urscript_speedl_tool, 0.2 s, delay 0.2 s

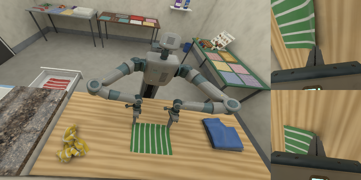R 85 907 346, -2 93 -37, 5 37 93, 2. L 412 907 327, -2 93 -36, 6 36 93, 2. Base. Camera 1752, 8 77 63, 99 -11 0

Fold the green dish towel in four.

speedl(in_tool([-0.001, 0.015, 0.005, 0.00, 0.00, 0.00]), a=5) # right
rq_move(255) # right
speedl(in_tool([0.001, 0.009, 0.004, 0.00, 0.00, 0.00]), a=5) # left
rq_move(255) # left
set_base([0.000, 0.000, 0.00])
